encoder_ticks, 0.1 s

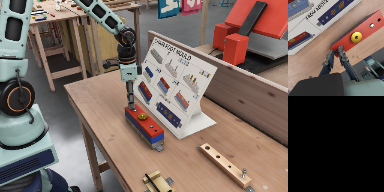R joints -30 21 -30 120 14 42 14, 433 29 976, 0 -1 -100, -39 -92 1, 19. Torso joints 394. Base. Camera 83 -696 1506, 42 74 -53, 86 -52 -4
1705,2290,1712,3416,2212,2525,2209,19,394,0,0,2048

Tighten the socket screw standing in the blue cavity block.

1705,2289,1712,3417,2212,2524,2209,0,394,0,0,2048
